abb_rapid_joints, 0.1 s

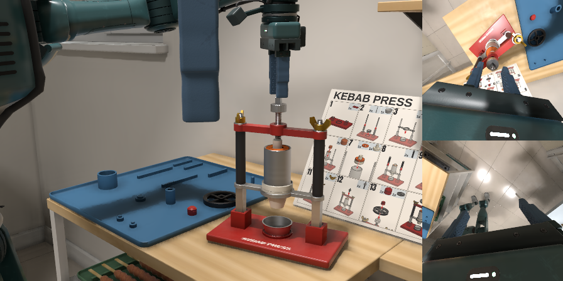R joints -19 122 32 112 -58 87 -145, 378 -325 383, 0 0 -100, 0 -100 0, 110. L joints 95 39 -83 83 -87 101 -131, 526 216 306, 0 0 -100, -8 100 0, 40. Torso joints 479. Base. Camera 376 -652 425, 3 97 -24, 100 -3 -2
T_ROB_R: MoveAbsJ [-18.9,122.4,32.2,111.7,-58.1,87.3,-144.6], vmax, fine, tool0;
T_ROB_R: g_MoveTo 110.0;
T_ROB_L: MoveAbsJ [94.8,39.1,-82.7,83.2,-87.4,100.6,-130.8], vmax, fine, tool0;
T_ROB_L: g_MoveTo 39.9;
Set_torso [479.1];
Set_base [0.0,0.0,0.0];

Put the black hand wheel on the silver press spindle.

T_ROB_R: MoveAbsJ [-18.8,122.6,32.3,111.6,-58.0,87.5,-144.6], vmax, fine, tool0;
T_ROB_L: MoveAbsJ [100.2,38.4,-83.3,81.0,-83.8,104.0,-129.5], vmax, fine, tool0;
Set_torso [477.6];
